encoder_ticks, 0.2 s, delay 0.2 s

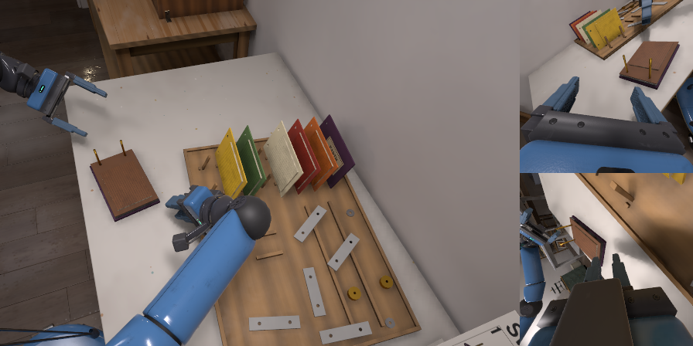R joints 5 3 87 49 -89 -1, 470 -80 62, 9 75 -66, -4 -66 -75, 24. L joints 27 25 48 66 -93 39, 568 231 83, 26 -89 -37, -87 -5 -50, 94. Torso joints 761. Base. Camera 166 -346 758, 55 19 -81, 46 -88 11
2102,2079,3043,2603,1039,2038,24,2350,2331,2599,2803,991,2486,94,761,0,0,2048

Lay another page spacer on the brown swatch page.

2095,2106,3110,2413,957,2092,24,2350,2331,2599,2803,991,2487,94,761,0,0,2048
